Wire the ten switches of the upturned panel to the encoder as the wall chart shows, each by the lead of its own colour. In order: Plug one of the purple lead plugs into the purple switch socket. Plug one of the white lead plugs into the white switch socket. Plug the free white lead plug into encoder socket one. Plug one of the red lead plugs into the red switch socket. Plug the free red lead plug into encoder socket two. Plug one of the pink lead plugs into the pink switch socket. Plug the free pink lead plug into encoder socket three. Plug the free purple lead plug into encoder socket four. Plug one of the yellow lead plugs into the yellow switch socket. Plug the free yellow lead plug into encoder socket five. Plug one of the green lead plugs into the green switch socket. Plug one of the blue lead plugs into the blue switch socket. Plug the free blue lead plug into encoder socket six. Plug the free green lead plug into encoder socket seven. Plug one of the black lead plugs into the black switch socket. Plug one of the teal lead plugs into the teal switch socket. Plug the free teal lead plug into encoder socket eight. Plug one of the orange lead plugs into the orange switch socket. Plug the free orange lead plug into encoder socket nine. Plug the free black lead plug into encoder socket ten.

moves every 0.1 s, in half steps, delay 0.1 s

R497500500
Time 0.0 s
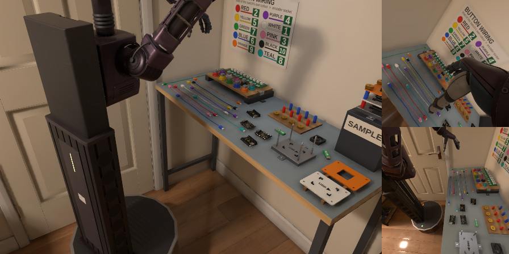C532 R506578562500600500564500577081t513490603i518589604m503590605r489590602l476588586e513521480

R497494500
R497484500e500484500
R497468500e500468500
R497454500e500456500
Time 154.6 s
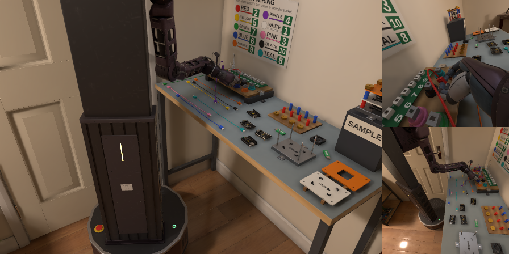C532 R560643590573554542551497414000t518529591i516545593m505538552r492536546l482535542e476610540

R496504499
R497502500500500500500
R497500500
R497498500
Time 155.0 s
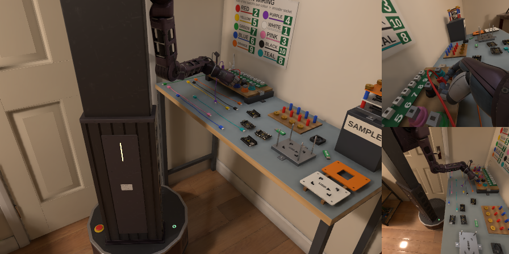C532 R560643590573554542551497414000t518529591i516545593m505538552r492536546l482535542e476610540

R498496499
R498496499
hold
hold
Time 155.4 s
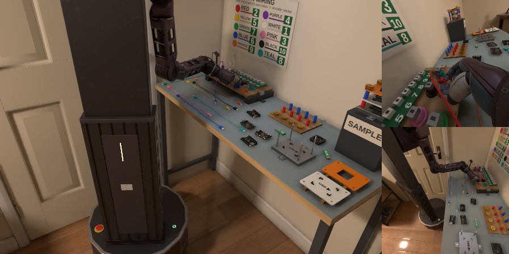C532 R560643590573554542551498414000t515529591i516545593m505538552r492536546l482535542e476610540

R495484497494496498500
R490470493485494497500
R485464487472488495500e500502468
R482468485463482493500e506502460
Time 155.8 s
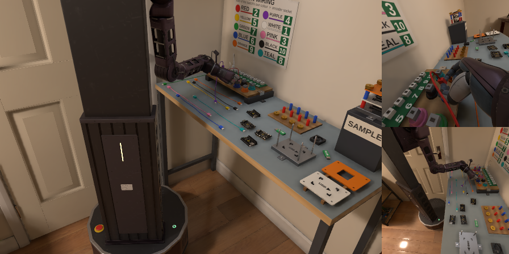C532 R559640590573555541553493415000t515529591i516546593m505538552r492536546l482535542e475610539

R481474482454478492500e504502456
R479482481451478493500e501500461
R479490481449478496500e502500462
R482494480449480496500
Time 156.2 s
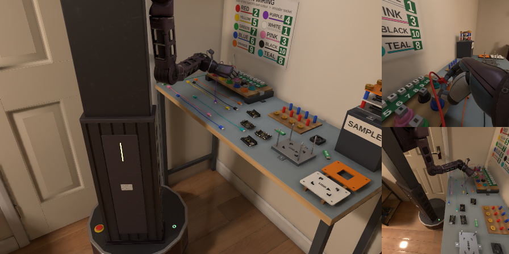C532 R556635586570563533562467429000t515529591i516546593m505538552r492536546l482535542e475610530

R485498480450478499500
R485500480451478500500
R485502480452476503500
R485504480450476504500
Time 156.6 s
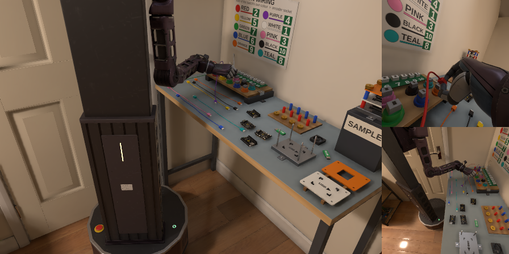C532 R552635581567572519571446455000t515529591i516546593m505538552r492536546l482535542e476610523

R488506479451476507500
R489506480453474511500
R489508480455472515500e524488456
R491508479457472516500
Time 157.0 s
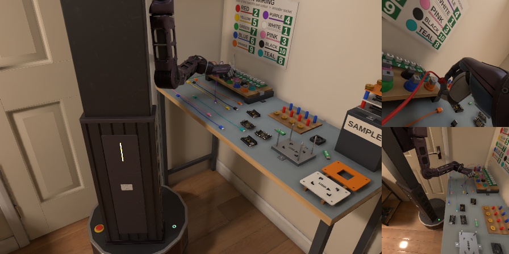C532 R550636577561579504579439488000t515529591i516546593m505538552r492536546l482535542e478609515

R495510477459472520500
R497512476461470524500
R501516471463470528500
R501520467466472530500
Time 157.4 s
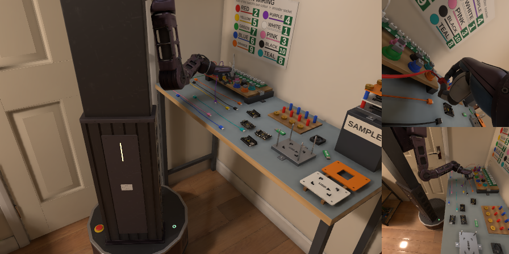C532 R549638571550586492585452521000t514529591i516546593m505538552r492536546l482535542e484605506

R506526460469476534500
R511530454472480536500e560464459
R516532450478486531500
R516530453485490524500
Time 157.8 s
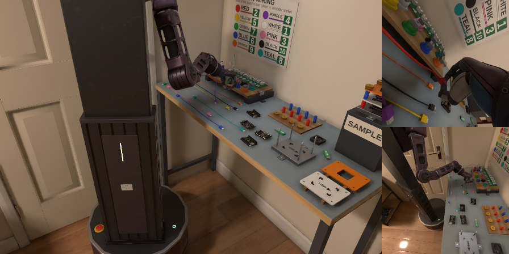C532 R550644563533592479587479544000t514529591i516545593m505538552r492536546l482535542e494600497

R513526458491496516500
R509522467
R505514482499500502500
R500506493
